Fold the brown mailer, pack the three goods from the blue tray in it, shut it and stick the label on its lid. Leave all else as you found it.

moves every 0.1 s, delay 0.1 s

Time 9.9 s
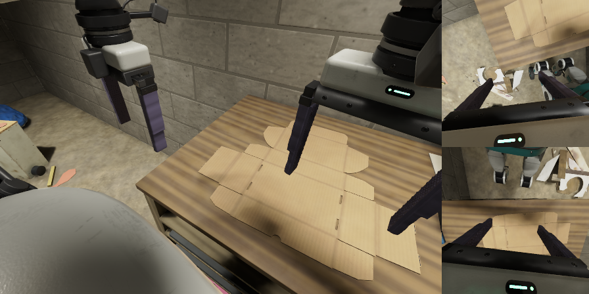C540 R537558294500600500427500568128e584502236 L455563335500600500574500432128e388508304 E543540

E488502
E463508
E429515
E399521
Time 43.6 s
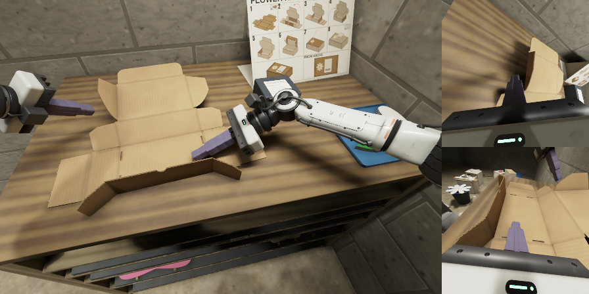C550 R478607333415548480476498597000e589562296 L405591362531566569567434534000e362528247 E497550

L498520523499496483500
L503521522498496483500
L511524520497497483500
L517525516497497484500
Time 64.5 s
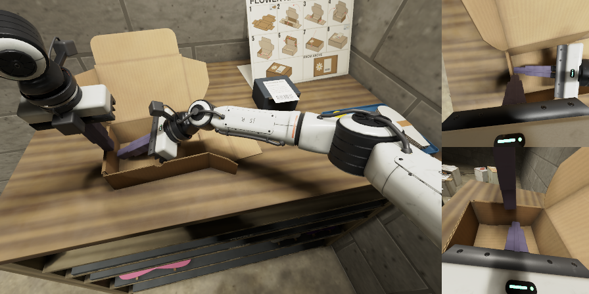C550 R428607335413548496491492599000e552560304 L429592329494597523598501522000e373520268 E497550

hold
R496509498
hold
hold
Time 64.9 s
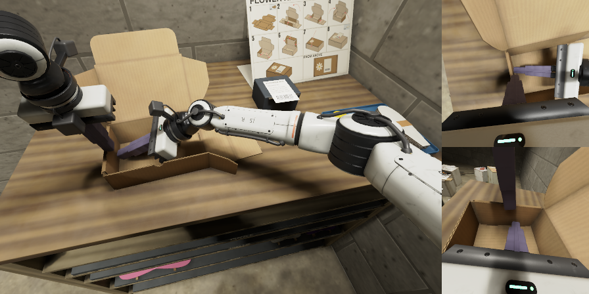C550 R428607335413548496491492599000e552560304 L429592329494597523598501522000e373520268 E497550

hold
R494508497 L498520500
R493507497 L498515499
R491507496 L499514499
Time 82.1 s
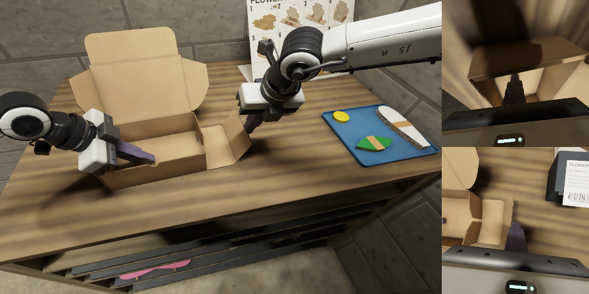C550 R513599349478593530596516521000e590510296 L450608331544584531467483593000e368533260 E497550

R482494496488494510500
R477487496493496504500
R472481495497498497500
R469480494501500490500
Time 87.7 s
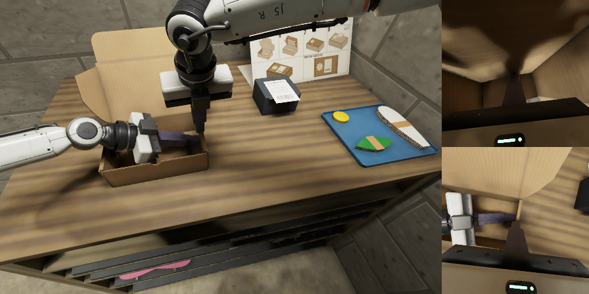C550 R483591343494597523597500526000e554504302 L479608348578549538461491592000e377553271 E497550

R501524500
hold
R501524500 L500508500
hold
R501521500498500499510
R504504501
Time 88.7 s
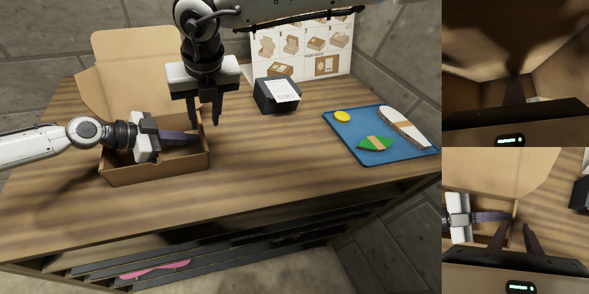C550 R488586343495597522597499526050e559501300 L480607348579549538461491592000e377553270 E497550

R553495509501501499527e542493489
R554497508501501499500
R554497508 L499505497498501502500
R555498508500501498500 L493491494498502505500e496478502
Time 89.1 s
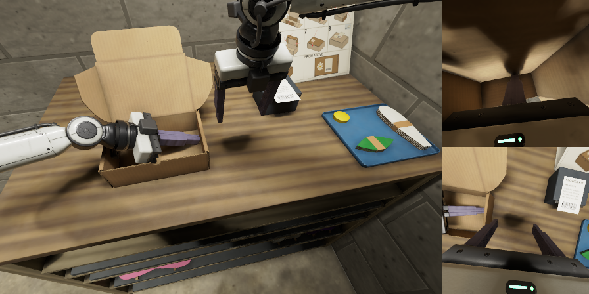C550 R512582347496597524597498524098e578499295 L480607348578549538461491592000e377553270 E497550

R555498509501501498500 L486474490498502509500e490461498
R553498508501501499500 L479464484499499510500
R554499507501501499500 L476468477500497509500
R554500508501501498500 L473473475501497507500
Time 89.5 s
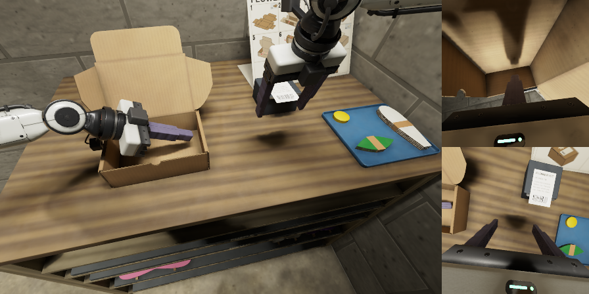C550 R536581350497597525597497523098e596501288 L474598343573558536463489592000e373540268 E497550

R554500508501501498500e527508481 L470477474501498506500
R554501508501502498500e527513481 L467480474500498505500
R554501507e527519482 L465482476500499503510
R555502508501501499500e523517482 L462484481500500502509
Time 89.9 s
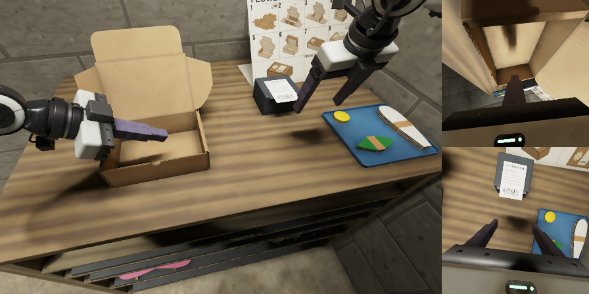C550 R560581354499596527598495521098e610506279 L461587332566564541460484590000e364532252 E497550

R555502508501501499500e519512482 L459486485499501502517
R554502508501502498500 L457486487498502502500
R554502508502502498500 L456487489497502501515
R554502508 L455487490497503501500
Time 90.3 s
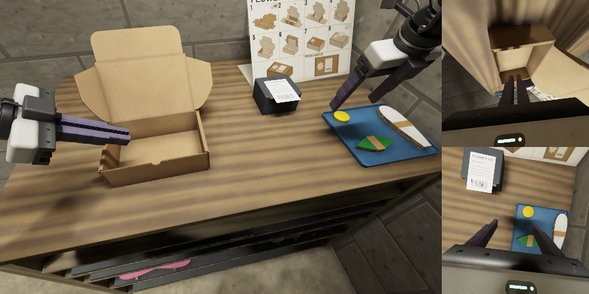C550 R585582357501596528598493520098e619513272 L443580325564566540461483590008e360533234 E497550

R553501508501501499500 L455487491498503501509
R550502507 L457487497497503501500
R548504507501501499500 L459486504496503502512
R545505507 L464486515496504502500
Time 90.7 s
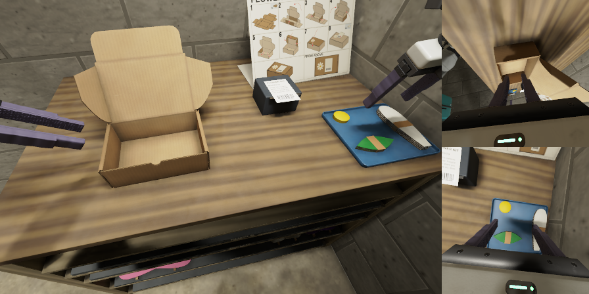C550 R608582361502595530598492519098e623517267 L423574321564568535464486592034e359534226 E497550

R539505506 L469487524495505502506
R523503504500500499500 L478490533496505502500e508486543
L486493540499504502503
L491495544501503501500
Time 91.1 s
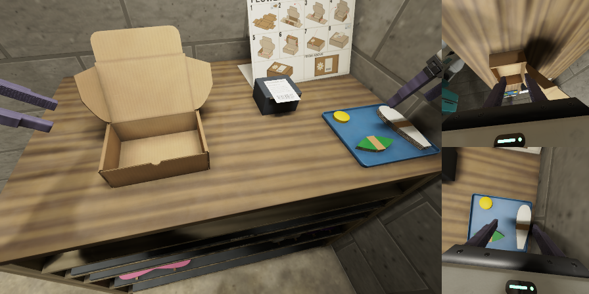C550 R624584363502595530598492518098e623520267 L410568331565572526471492595052e361530239 E497550

L496499546501503500503
R500500500 L498500548501503500500
L499500546502503500500
L500500528
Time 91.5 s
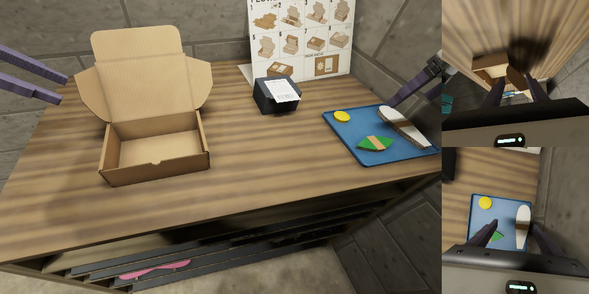C550 R624584363503595530598491518098e623520267 L407566351566572523476491597058e369526261 E497550

R500500500 L500501509
hold
hold
hold
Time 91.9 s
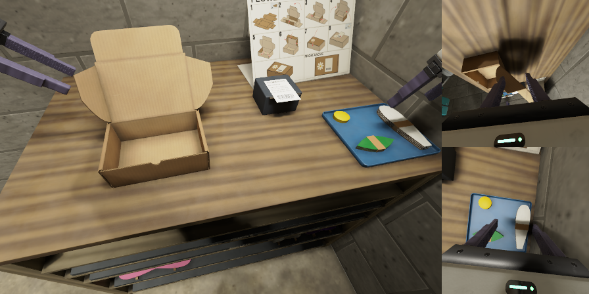C550 R624584363503595530598491518098e623520267 L407566358566571523477490597058e374526269 E497550

hold
R500499499
L501499500
hold
hold
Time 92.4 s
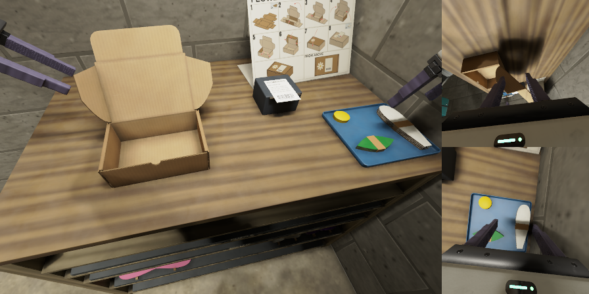C550 R624584363503595530598491518098e623520267 L407566358566571523477489597058e374526269 E497550

hold
R506515502
R512530506
R513536507
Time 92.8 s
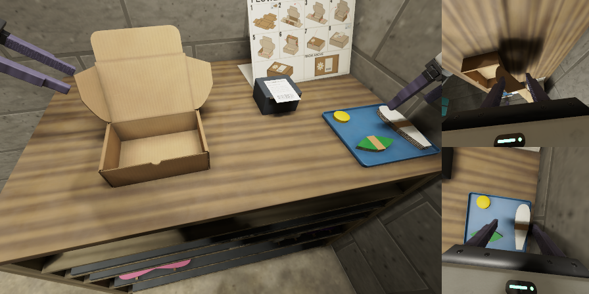C550 R626588363503595530598491518098e623520268 L407566358566571524477489597058e374526269 E497550

R510534506
R506531503501501500500
R503527501
R501518500
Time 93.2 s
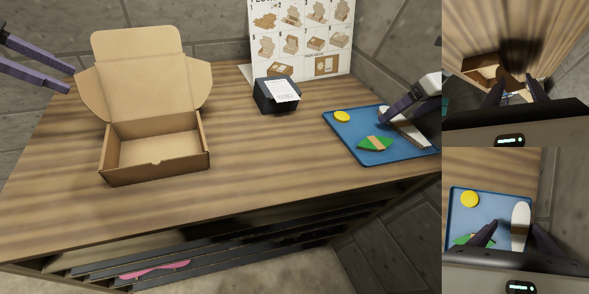C550 R630603365503595530598491517098e622526271 L407566358566571523477489597058e374526268 E497550

R499509500
R494503499
R489500498
R487499497
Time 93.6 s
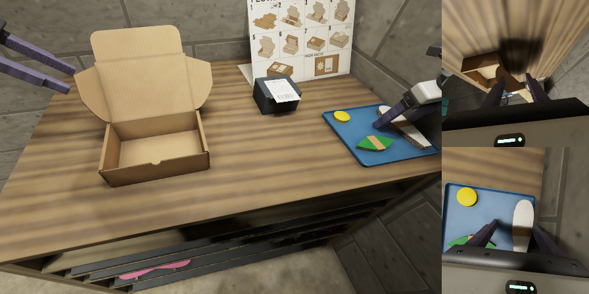C550 R628607365503595531598491517098e622527271 L407566358566571523477489597058e374526268 E497550

R488500497499500501500
R492503498498498505500
R496505499498497509500
hold
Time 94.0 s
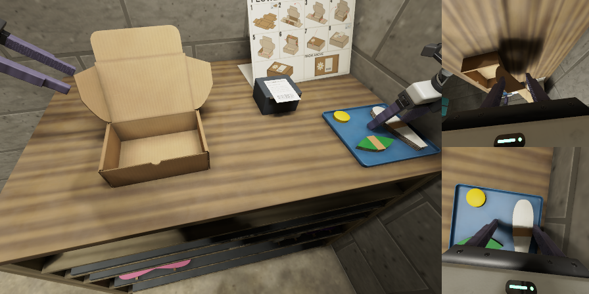C550 R624607364498596529598496519098e623527271 L407566358566571523477489597058e374526269 E497550

R500501499500499502500
hold
R500500500500500500460
R500500500500500500460
R500500500500500500460
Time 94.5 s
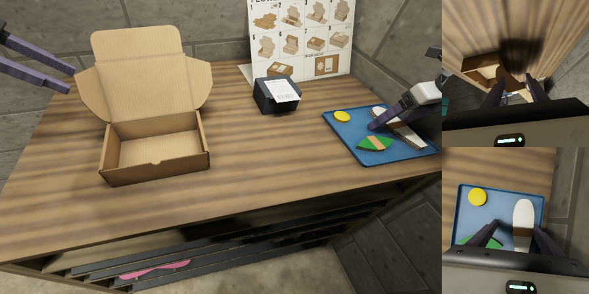C550 R624608364494596529598500520098e622529271 L407566358566571523477489597058e374526269 E497550

hold
R500500500500500500460
R500500500500500500479
hold
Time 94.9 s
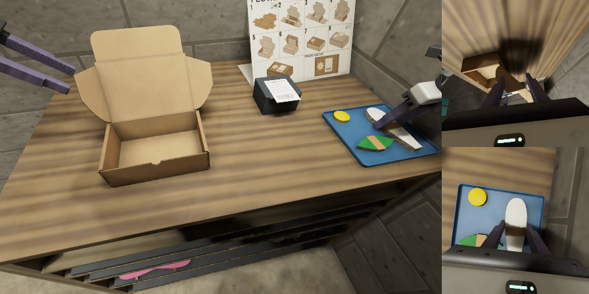C550 R624608364494596529598500520057e622529271 L407566358566571523477489597058e374526268 E497550

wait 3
R500479500
R498460500
R490455498e501483494
R481461497e500483496
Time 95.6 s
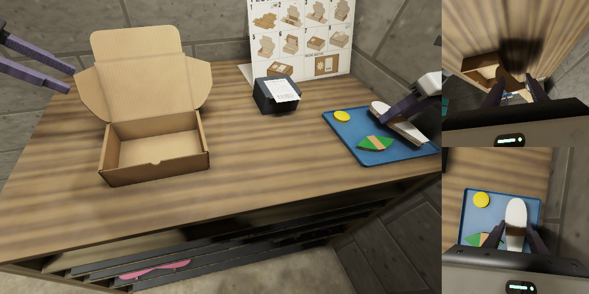C550 R623599364494596529598500520057e623526270 L407566358566571523477489597058e374526268 E497550

R469469496
R460476494500497500500
R454484492500493500500
R450491491499490501500
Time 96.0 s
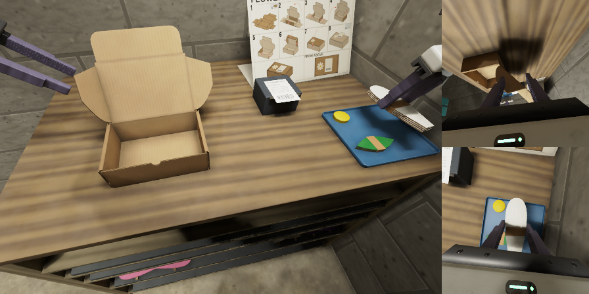C550 R611585362494596529598499522057e623520268 L407566358566571523477489597058e374527268 E497550

R447496492499487501500
R446498492500485501500e494493507
R446499491500484500500
R446498491500484500500
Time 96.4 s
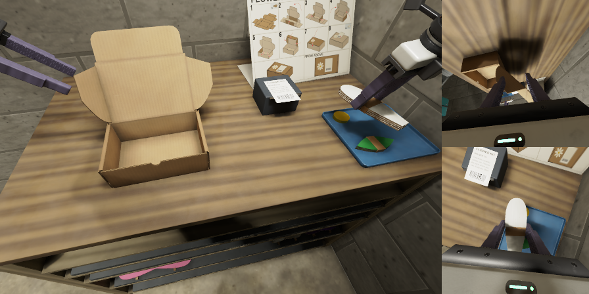C550 R587583358489596527592500540057e622518269 L407566358566571523477489597058e374526268 E497550

R446499491499484501500
R446498491500484501500
R446498491500485501500e484491517
R446498491500485501500
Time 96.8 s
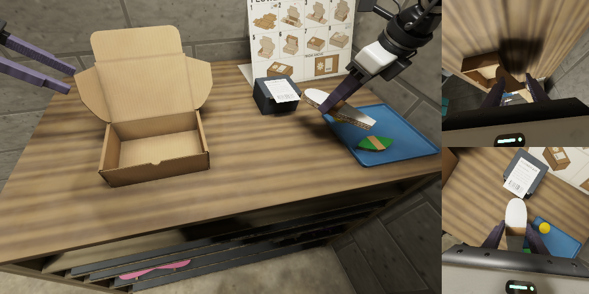C550 R563582354483596523579500561057e617515276 L407566358566571523477489597058e374526268 E497550

R446499491500484500500
R446500491500484500500
R446499491500485501500
R446499491500485501500e473494520
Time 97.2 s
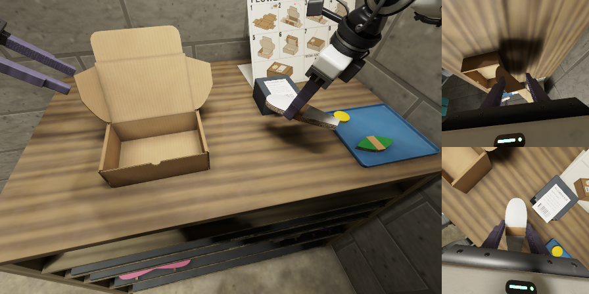C550 R539582350478596518562500578057e607512285 L407566358566571523477489597058e374526268 E497550

R446499491500485501500e469494520
R447500491500485500500e467497520
R447501491500485500500e466500519
R447501491501485501500e464501518
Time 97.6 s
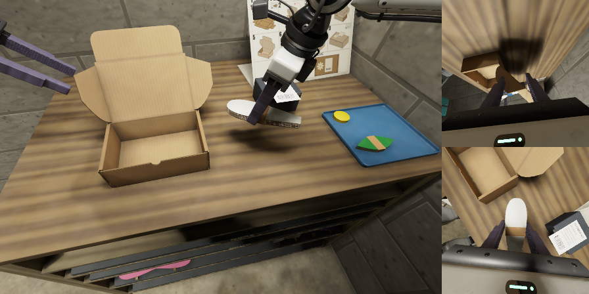C550 R515581346474596512542500591057e593510294 L407566358566571523477489597058e374526268 E497550

R447501490500485501500e462502516
R447501490500485501500
R447501491501485500500
R447502491501485500500
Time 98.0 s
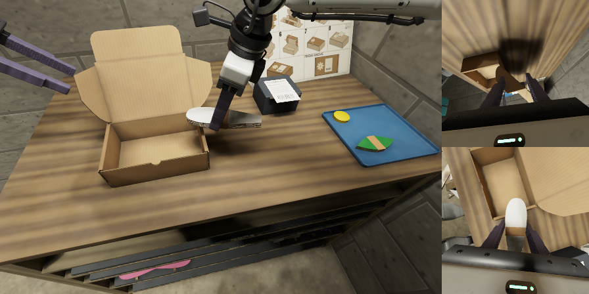C550 R491582341472596505520500598057e576511301 L407566358566571523477489597058e374526268 E497550

R447502492500485501500
R447502493500485501500
R447501494501485501500
R451501494501486500500
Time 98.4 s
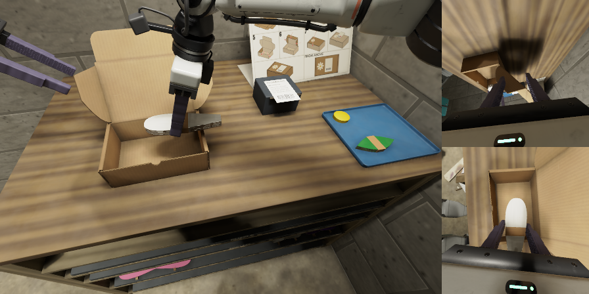C550 R467583338471596498496501600057e554515305 L407566358566571523477489597058e374526268 E497550

R470501497501492500500
R490500500501498501500
R501499501
hold
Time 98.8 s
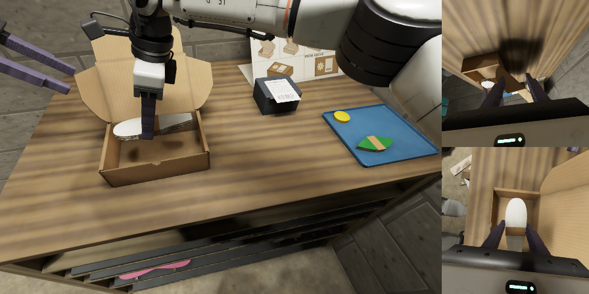C550 R453583336472596495483500598057e539519304 L407566358566571523477489597058e374526268 E497550

R500502500
R500516501
R501531501
R501536501
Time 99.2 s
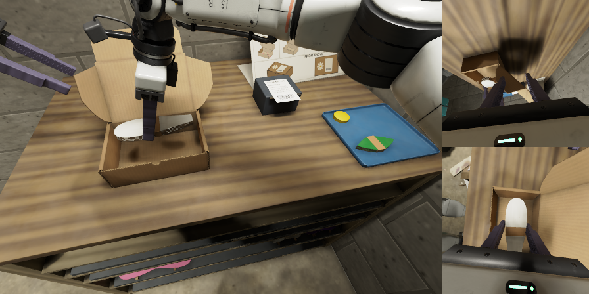C550 R453586336471596495483500599057e539520304 L407566358566571523477489597058e374526269 E497550

R501534501
R500528500e499511501 L500500500
R500523500
R500518500
